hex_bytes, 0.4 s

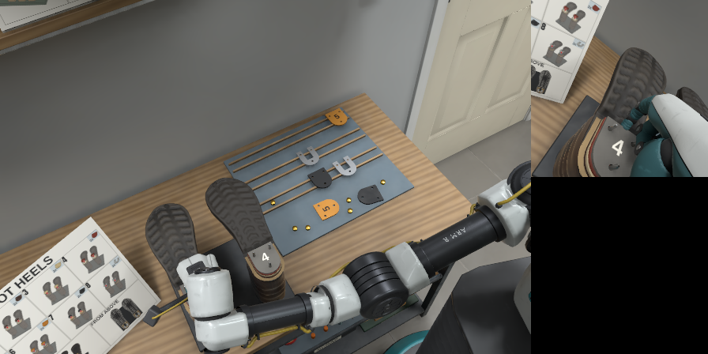R -210 936 394, -1 100 -3, -46 2 89, 41, tips 14 10 121, 15 86 121, 6 45 63, -10 43 56, -22 42 51. Base. Camera 1956, -6 81 59, 100 7 0

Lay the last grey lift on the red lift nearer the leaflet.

8088047CF8008008008E07FC76D8287F68AD836800800800800800800800800800800800800
